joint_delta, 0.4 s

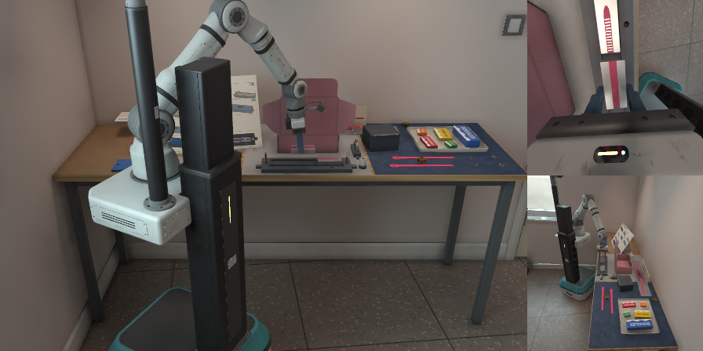R joints 117 39 104 -7 32 41, -202 -491 87, -10 -5 -99, -47 88 0, 40. Torso joints 490. Base. Camera -932 1063 839, 44 -77 -45, -87 -49 -1

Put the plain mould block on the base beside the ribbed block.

R503531478496487499490 B500500500
